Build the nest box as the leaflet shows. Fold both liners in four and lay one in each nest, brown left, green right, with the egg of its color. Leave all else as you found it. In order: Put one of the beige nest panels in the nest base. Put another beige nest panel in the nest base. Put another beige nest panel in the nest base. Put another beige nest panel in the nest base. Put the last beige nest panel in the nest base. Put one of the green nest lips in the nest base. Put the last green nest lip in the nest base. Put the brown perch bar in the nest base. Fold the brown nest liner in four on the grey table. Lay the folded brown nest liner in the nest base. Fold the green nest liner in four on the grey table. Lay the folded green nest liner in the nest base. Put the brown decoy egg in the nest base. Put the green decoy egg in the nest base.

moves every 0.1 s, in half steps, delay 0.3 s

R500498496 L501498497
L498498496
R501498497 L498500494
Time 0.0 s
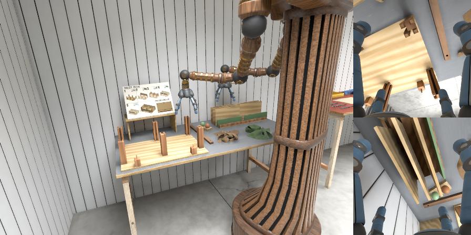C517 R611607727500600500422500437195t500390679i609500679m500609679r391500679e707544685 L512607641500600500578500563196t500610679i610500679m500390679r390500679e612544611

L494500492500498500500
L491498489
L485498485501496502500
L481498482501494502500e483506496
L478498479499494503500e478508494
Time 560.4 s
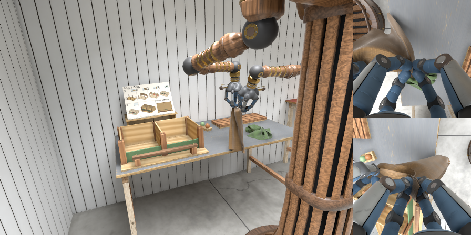C517 R607593578488591540451530418004t500490679i512505681m502513683r491498683e714534584 L599594606500600501412500548009t500514674i513500673m501486674r491503672e520515539

R480430493e463400542 L481426495e487464499
R482430494497500499500e467384540 L483426496e488464498
R487428495e474396531 L485426495e494462500
R491428495e482422519 L490426496e496466502
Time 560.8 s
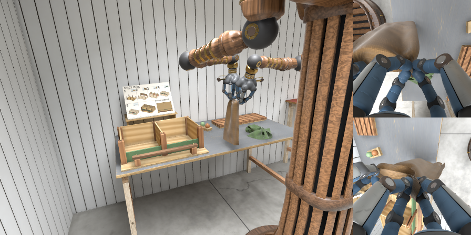C517 R603578578488591540451530418004t500490679i512505681m502513683r491498683e707525589 L595579606500600501412500548009t500514674i513500673m501486674r491503672e515508538

R497428497e488418514 L495426498e500464504
R498428496e494418511 L502424499e503460507
R500426496e496436506 L502424499e506460508
R501426497e500432504 L502424499e508462509
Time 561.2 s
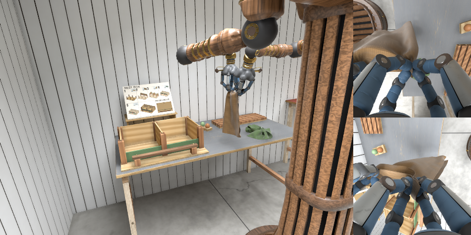C517 R600562577488591539451529418004t500490679i512505681m502513683r491498683e701503596 L592563605500600501412500548009t500514674i513500673m501486674r491503672e512500538

R501428497e502416499 L501424497e508462508
R501430497e501430497 L501426497e506462508
R500438496e501460497 L501436497e506468508
R501448497e503472497 L502446499e507472506
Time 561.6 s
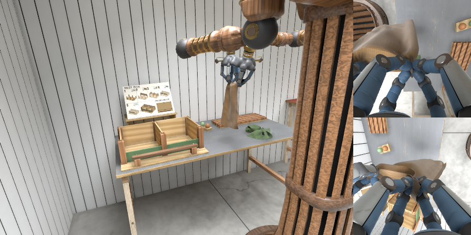C517 R600546577488591539451529418003t500490679i512505681m502513683r491498683e700486598 L592547605500600501412500548009t500514674i513500673m501486674r491503672e512491539

R501466497e502486499 L502464499e507474501
R501482497e500496500 L500482500e504476498
R499494498 L500492500e503484501
hold
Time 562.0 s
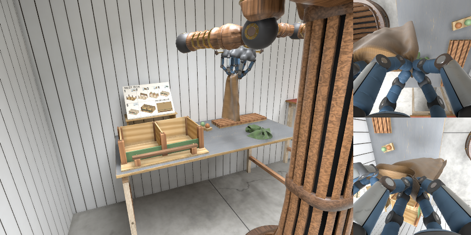C517 R600534577488591539451529418003t500490679i512505681m501513683r491498683e700474597 L592534605500600501412500548009t500514674i513500673m501486674r491503672e512483539

hold
hold
hold
hold
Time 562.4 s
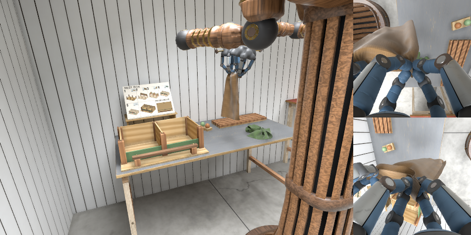C517 R600533577488591539451529418003t500490679i512505681m501513683r491498683e700473597 L592533605500600500412500548009t500514674i513500673m501486674r491503672e512480539

hold
hold
hold
hold
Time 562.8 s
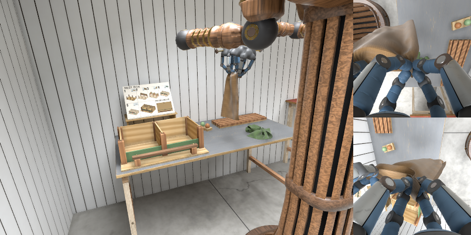C517 R600533577488591539451529418003t500490679i512505681m501513683r491498683e700473597 L592533605500600500412500548009t500514674i513500673m501486674r491503672e512480539

hold
hold
hold
hold
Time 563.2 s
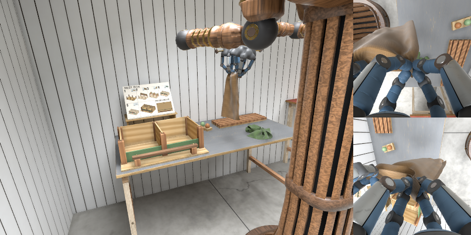C517 R600533577488591539451529418003t500490679i512505681m501513683r491498683e700473597 L592533605500600500412500548009t500514674i513500673m501486674r491503672e512480539

B501501500
B502505500
B504510500
B506517500
B508523500
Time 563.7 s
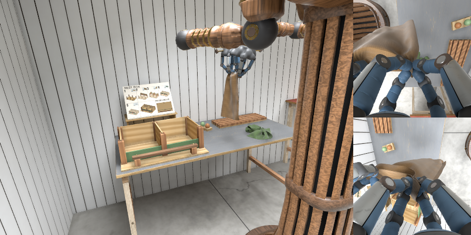C517 R600533577488591539451529418003t500490679i512505681m501513683r491498683e700473597 L592533605500600500412500548009t500514674i513500673m501486674r491503672e512480539

B510529500
B512535500
B514540500
B516545500
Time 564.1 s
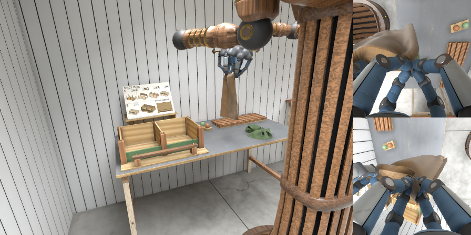C517 R593533578488591539451529417003t500490679i512505681m501513683r491498683e692473597 L585533605500600500412500548009t500514674i513500673m501486674r491503672e505480540

B517549501
B519553501
B520556500
B521559500
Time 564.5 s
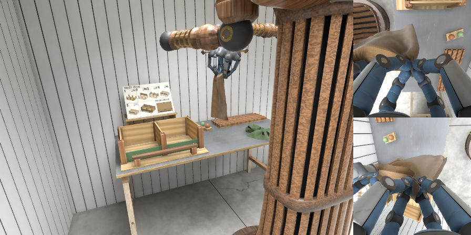C517 R574533578488591539451529417003t500490679i512505681m501513683r491498683e674473598 L567533606500600500412500548009t500514674i513500673m501486674r491503672e487480540

B522562500
B523564501
B523566501
B523566500
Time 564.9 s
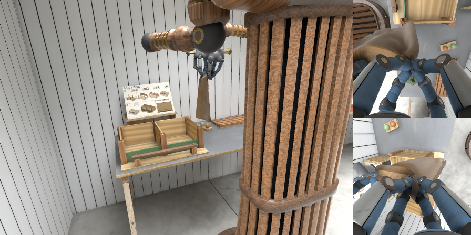C517 R548533579488591539451529417003t500490679i512505681m501513683r491498683e648473599 L540533607500600500412500548009t500514674i513500673m501486674r491503672e461480541

B523567500
B523566501
B523565501
B523563500
